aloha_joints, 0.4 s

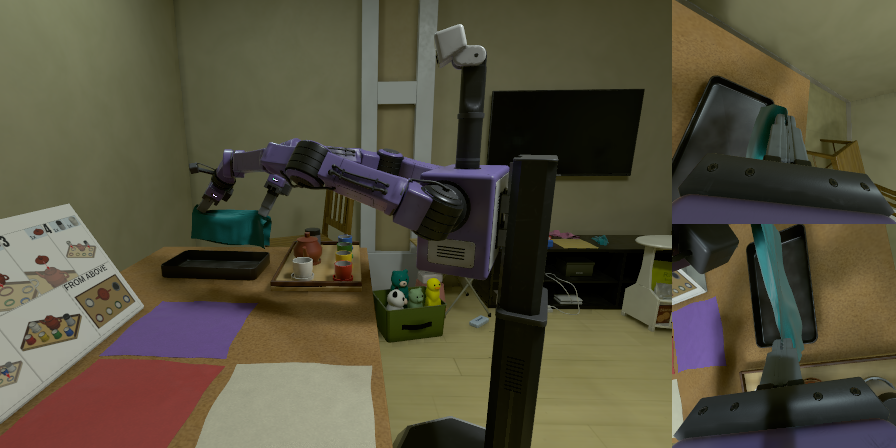R joints 105 -5 86 47 -54 -80 -128, 636 131 184, 31 36 -88, 43 -88 -21, 2. L joints 115 20 53 50 -62 -48 -100, 807 220 201, 74 -4 -67, 39 -79 47, 2. Torso joints 677. Base. Camera -134 1045 410, 48 -85 -22, -87 -49 -1
[2.000, 0.357, 0.929, 0.880, -1.091, -0.830, -1.750, 0.02, 1.832, -0.095, 1.500, 0.816, -0.946, -1.402, -2.227, 0.02, 0.677, 0.000, 0.000, 0.000]

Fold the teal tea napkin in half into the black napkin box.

[1.999, 0.356, 0.928, 0.878, -1.093, -0.828, -1.749, 0.03, 1.833, -0.094, 1.500, 0.818, -0.946, -1.403, -2.226, 0.02, 0.677, 0.000, 0.000, -0.001]
